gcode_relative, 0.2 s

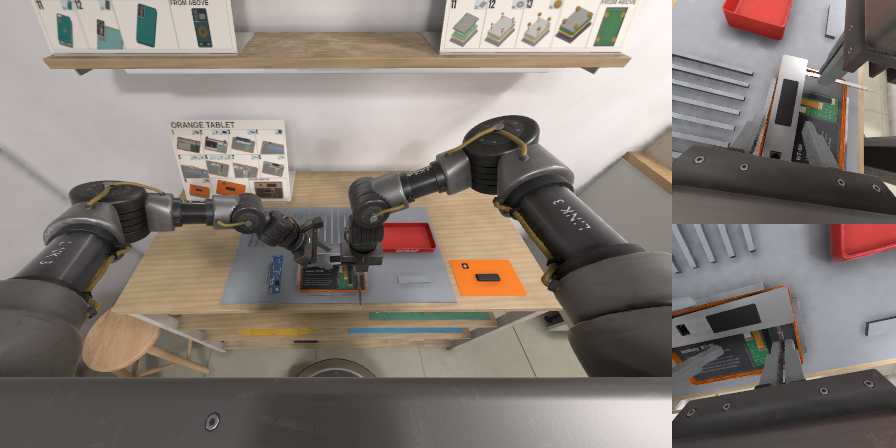R 431 -68 46, -2 0 -100, 1 -100 0, 5. L 480 25 44, 3 -64 -77, -100 -3 -1, 54. Base. Head 0 52. Camera 126 -1 668, 61 0 -79, 0 -100 0

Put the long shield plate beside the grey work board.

T1 G91 G1 X0.0 Y0.0 Z0.0 A0.0 B0.0 C0.0 S0.1
T2 G91 G1 X0.1 Y-1.2 Z-4.3
